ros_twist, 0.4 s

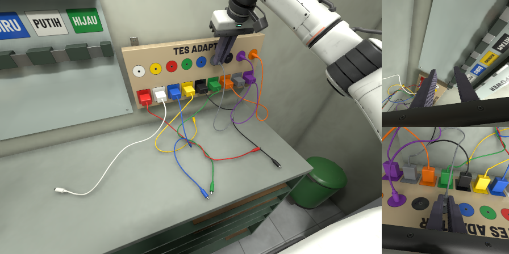R 667 -351 271, 43 -1 -90, 3 100 0, 10. L 488 360 246, 86 -50 -12, 37 45 81, 40. Base. Head -22 43. Camera 147 -31 500, 68 -27 -68, -38 -93 0

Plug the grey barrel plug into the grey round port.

right_twist: {linear: {x: 0.014, y: -0.001, z: -0.001}, angular: {x: 0.00, y: 0.00, z: 0.00}}
right_gripper: {position: 0.000}
left_twist: {linear: {x: 0.000, y: 0.000, z: 0.000}, angular: {x: 0.00, y: 0.00, z: 0.00}}
left_gripper: {position: 0.040}
cmd_vel: {linear: {x: 0.000, y: 0.000}, angular: {z: 0.000}}
head: {pan: 0.00, tilt: 0.00}
